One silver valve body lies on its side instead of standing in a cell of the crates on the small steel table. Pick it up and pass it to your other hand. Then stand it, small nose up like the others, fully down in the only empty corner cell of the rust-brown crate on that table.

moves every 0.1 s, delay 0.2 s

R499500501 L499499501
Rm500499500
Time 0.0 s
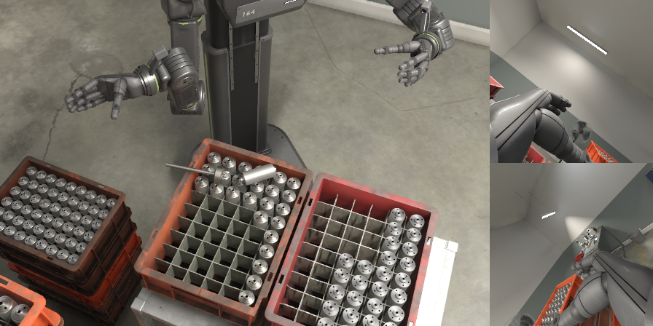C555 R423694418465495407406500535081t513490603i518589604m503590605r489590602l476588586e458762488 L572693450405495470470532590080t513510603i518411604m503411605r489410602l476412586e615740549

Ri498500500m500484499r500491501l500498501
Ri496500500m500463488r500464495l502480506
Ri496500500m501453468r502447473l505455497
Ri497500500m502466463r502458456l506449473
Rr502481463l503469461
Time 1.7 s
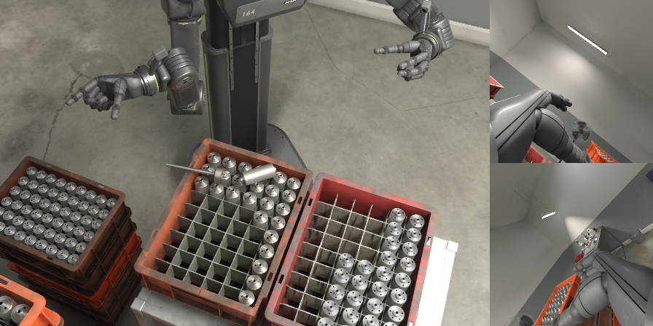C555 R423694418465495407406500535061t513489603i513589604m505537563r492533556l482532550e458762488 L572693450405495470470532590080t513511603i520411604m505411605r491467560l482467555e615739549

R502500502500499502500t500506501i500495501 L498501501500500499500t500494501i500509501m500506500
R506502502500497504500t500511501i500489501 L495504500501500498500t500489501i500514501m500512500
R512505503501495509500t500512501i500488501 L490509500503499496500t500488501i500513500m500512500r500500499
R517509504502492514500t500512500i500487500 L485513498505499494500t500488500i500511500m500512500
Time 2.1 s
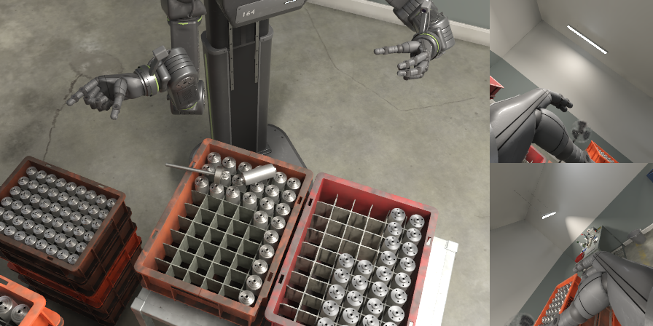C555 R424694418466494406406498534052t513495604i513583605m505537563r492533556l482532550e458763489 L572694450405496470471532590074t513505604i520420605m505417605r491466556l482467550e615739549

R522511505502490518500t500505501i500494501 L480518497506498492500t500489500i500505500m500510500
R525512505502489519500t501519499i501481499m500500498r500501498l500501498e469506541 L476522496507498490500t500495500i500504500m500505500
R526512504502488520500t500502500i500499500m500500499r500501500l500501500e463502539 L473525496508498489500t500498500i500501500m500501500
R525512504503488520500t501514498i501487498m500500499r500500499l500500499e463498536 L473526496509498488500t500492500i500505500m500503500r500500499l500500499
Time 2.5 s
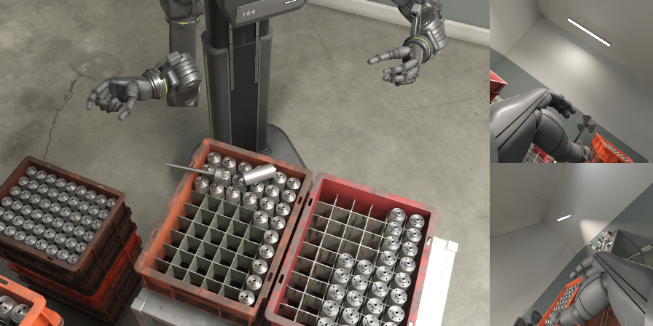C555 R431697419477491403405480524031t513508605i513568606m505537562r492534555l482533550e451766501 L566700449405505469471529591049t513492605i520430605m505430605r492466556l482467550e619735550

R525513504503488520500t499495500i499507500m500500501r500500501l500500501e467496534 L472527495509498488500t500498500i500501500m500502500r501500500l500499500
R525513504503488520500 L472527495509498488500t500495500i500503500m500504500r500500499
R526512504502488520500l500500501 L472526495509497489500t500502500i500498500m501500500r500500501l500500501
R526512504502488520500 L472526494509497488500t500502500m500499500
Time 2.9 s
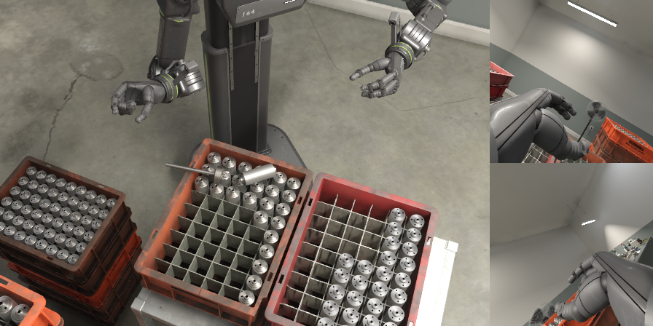C555 R441702420493491401410457511028t513512605i513567605m505537562r492534555l482533550e439765513 L556710447408522468473523594043t513488605i520433605m505432605r492466555l482467550e621731546

R526512504502488520500 L473526494509497488500m500499500
R526512504503488520500e471488517 L472526494509497488500
R526512504503488520500e470486513 L472526495509497488500
R526511504503488520500 L471526495509498488500r500500499
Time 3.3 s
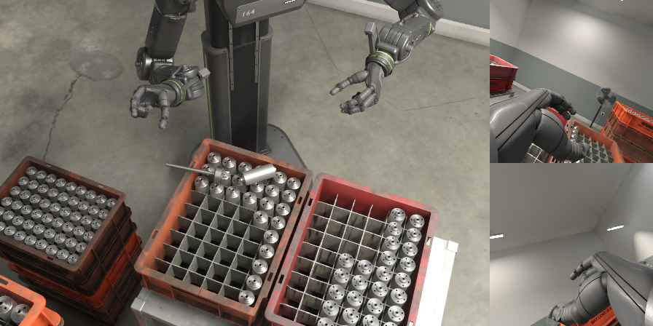C555 R451706421509494401423437497032t512509605i512570605m505537562r492534556l482533550e431762521 L547720445413537468473516595045t513489605i520431605m505431605r492466556l482467551e615737540

R526511504502488520500 L472526495509498488500
R527511504502488520500 L472527494509498489500
R526511504502488520500 L472527494509498489500
R526511504503488520500 L472527495509498488500
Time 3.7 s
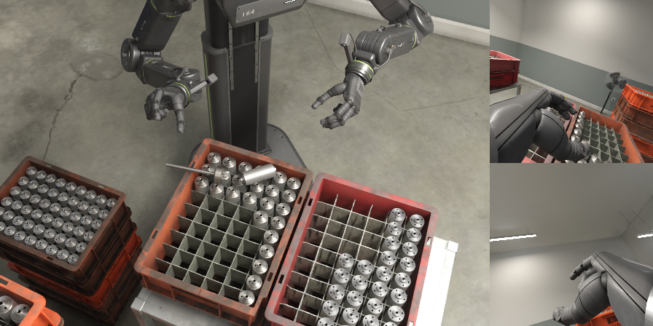C555 R459710422521499402439422487032t512509605i512570605m505537562r492534556l482533550e423758523 L539729443419550471472510595046t513490605i520431605m505431605r492466555l482467551e610740534

R526511504503488520500e474483494 L473526495509497488500
R527511505503488520500e474482491 L474526495509497489500
R527511505502488520500 L476526496508498489500
R527511504502488520500 L477526496508498490500
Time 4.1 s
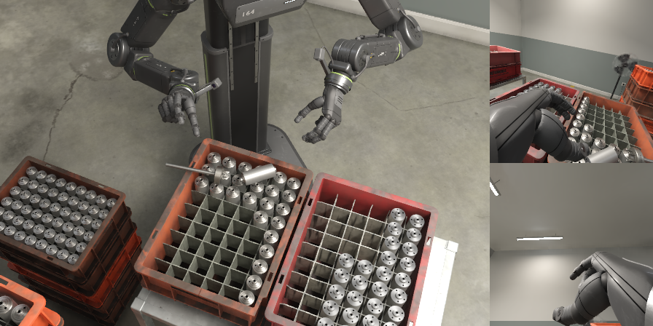C555 R470715423535511407464410476032t512509605i512570605m505537562r492534556l482533550e413752522 L528740440428565475470503595046t513490605i520431605m505431605r492466555l482467551e600744524

R528511504502488520500 L479525496507498490500
R528510504503488520500 L479525496507498490500
R528509504503488520500 L480526497507498490500e480499482
R528510504503488520500 L480526497508498490500e482496480
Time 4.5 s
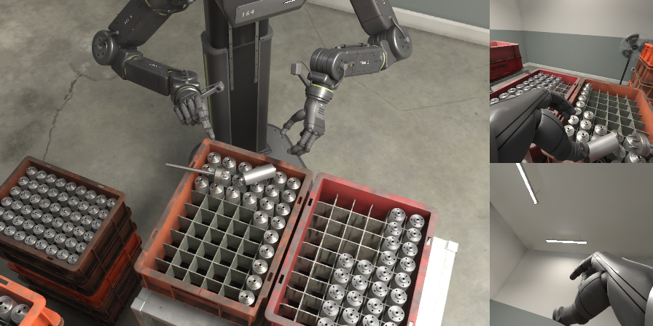C555 R479719424543521412487405472032t512509605i512570605m505537562r492534556l482533550e408748519 L522748439436574480468498595046t513490605i520431605m505431605r492466555l482467551e594745519

R528510504502488520500 L481524497507498491500e486490478
R528510504502488520500 L483521497507499492500e489487478
R524508504502490518500 L487517497505499494500e493486480
R519506503502492514500 L491512499504499495500e496488485
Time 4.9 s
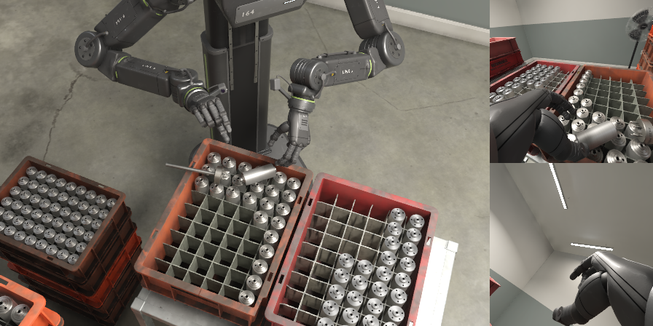C555 R489723426548536420517407469032t512509605i512570605m505537562r492534556l482533550e399737505 L514759437446583486465493594046t513490605i520431605m505431605r492466555l482467551e587743510

R512504503502495509500 L495507500e498492490
R506501502501497504500
hold
R501499502
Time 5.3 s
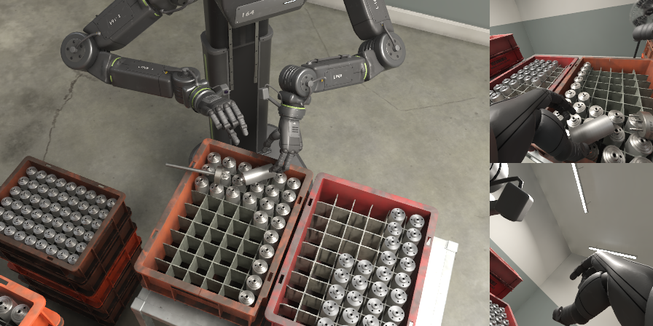C555 R494726426548544424532410469032t512509605i512570605m505537562r492534556l482533550e396730496 L512762436450586489464491593046t513490605i520431605m505431605r492466555l482467551e586740506

hold
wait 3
R501498503 L501499502
L501499503
hold
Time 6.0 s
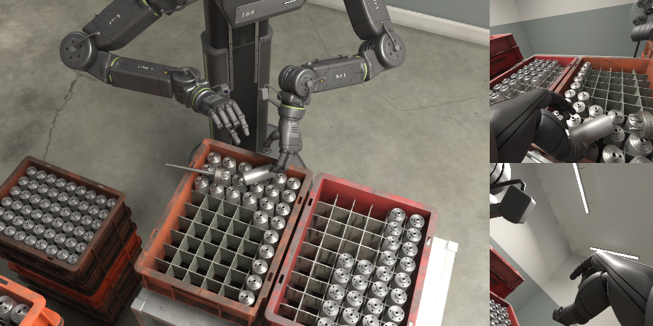C555 R495726426549544424532410469032t512509605i512570605m505537562r492534556l482533550e396730496 L512762436450586489464491593046t513490605i520431605m505431605r492466555l482467551e586740506

hold
hold
L499503500e500497498
L497508499500501500500e500495496
L495515497e500494494
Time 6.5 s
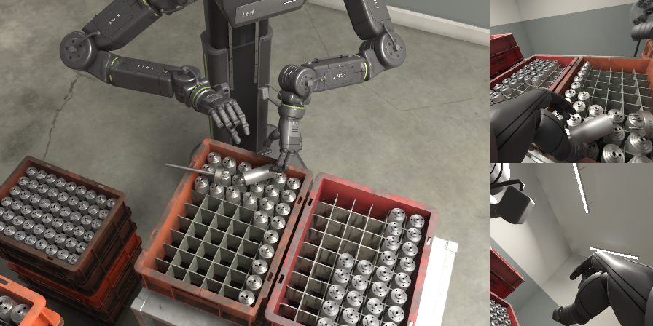C555 R495725427549544424532410469032t512509605i512570605m505537562r492534556l482533550e396730496 L512762437450586489464491593046t513490605i520431605m505431605r492466555l482467551e586740506

L494520496500501499500e497497496
L494521496500501499500
L494518498
L496514500
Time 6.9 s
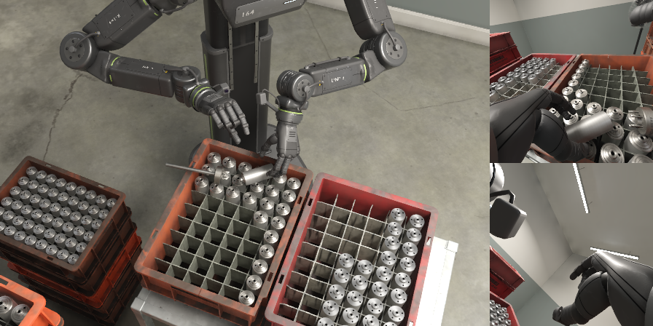C555 R495725427549544424532410469032t512509605i512570605m505537562r492534556l482533550e396730496 L510768435451586489465491593046t513490605i520431605m505431605r492466555l482467551e585739505

L498509501
L499504501
hold
L500500501
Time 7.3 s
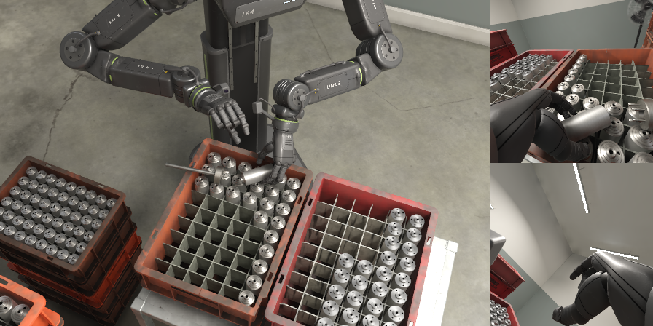C555 R495725427549544424532410469032t512509605i512570605m505537562r492534556l482533550e396730496 L509772435451587490465491593046t513490605i520431605m505431605r492466555l482467551e584740505

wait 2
Lt500494500i500506500m500506500
Lt500489500i500511500m500511500
Lt500488500i500512500m500512500
Lt500498499i500500499m500500499l500500499
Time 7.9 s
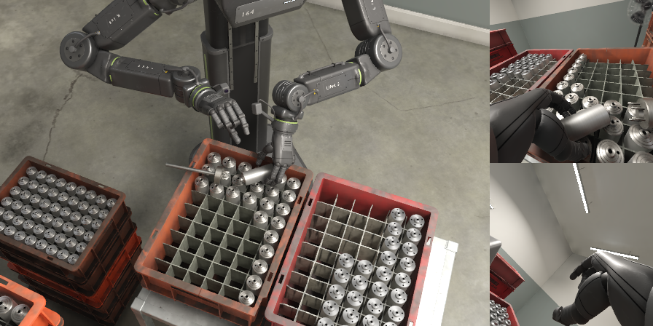C555 R495725427549544424532410469032t512509605i512570605m505537562r492534556l482533550e396730496 L508773435451587490465491593040t513487605i520434605m505435605r492466555l482467551e583740505

Lt501493498i499502499m500502498r500500498l500500498
Lt501483495i499507498m499506497
Lt502481494i499510498m499509497r500500497l501500498
Li499510498m500509497l501499498
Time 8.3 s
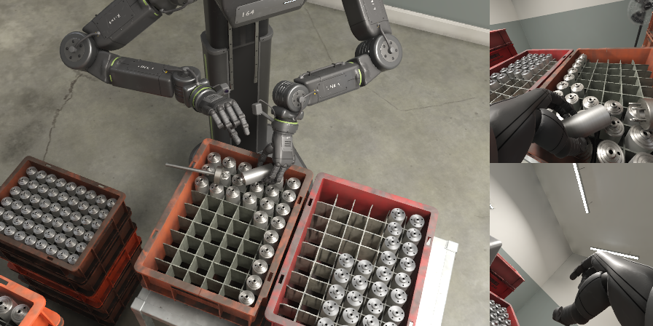C555 R495726427549544424532410469032t512509605i512570605m505537562r492534556l482533550e396730496 L508773435451587490465491593031t513481604i520437605m505438605r492466554l482467549e583740505

L501496501t502480494i499514497m500513496r500500498
L502492501500501501500r500500498l500500498
L502484501499501502500r500500498l500500498
L503476501499502503500
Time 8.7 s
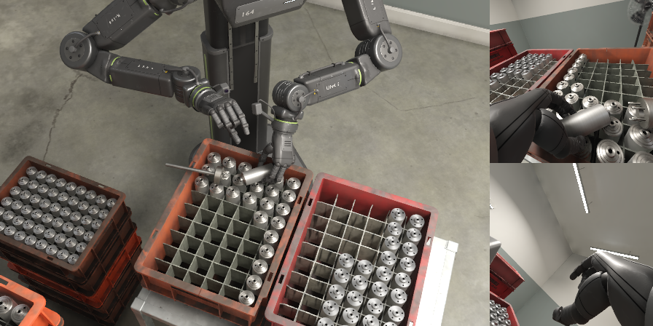C555 R495726427549544424532410469032t512509605i512570605m505537562r492534556l482533550e396730496 L508772435451587490465491593029t513480604i520438605m505439605r492466552l482466547e584740505

L504469498497503504500m500511497r500500498l500500498
L506464492496505507500e513487495
L506462485495507510500e515485495
L507461479494509513500r500499499l500499499e515484495
